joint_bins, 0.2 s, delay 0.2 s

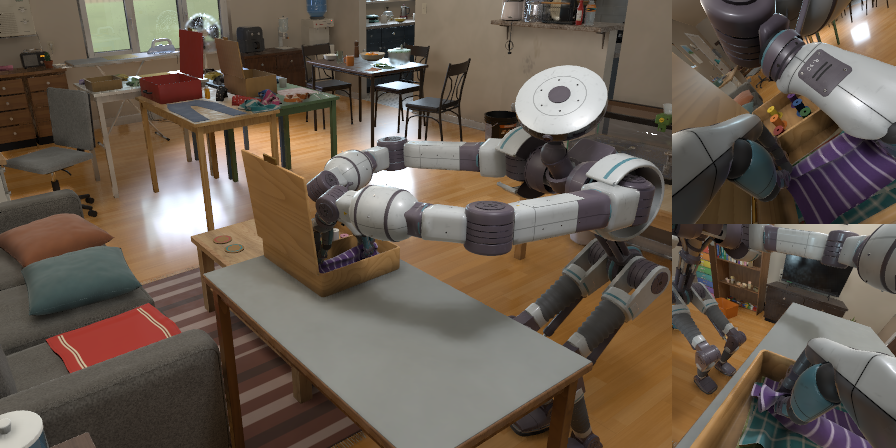R joints 119 58 -82 94 126 -89 -60, 657 -273 64, -29 -6 -96, -21 98 0, 0, tips 22 47 154, 30 63 155, 6 59 154. L joints 130 7 -95 68 107 -52 -22, 830 -256 81, 2 1 -100, -20 98 0, 0, tips 21 -55 150, 30 -67 153, 6 -67 153. Torso joints 258. Base. Camera 1440 1294 915, -36 -84 -40, -91 41 -3

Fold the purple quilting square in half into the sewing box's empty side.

127 129 128 126 127 127 125 0 128 128 128 128 128 128 128 128 128 127 125 127 125 128 129 127 0 128 128 128 128 128 128 128 128 128 127 128 128 128
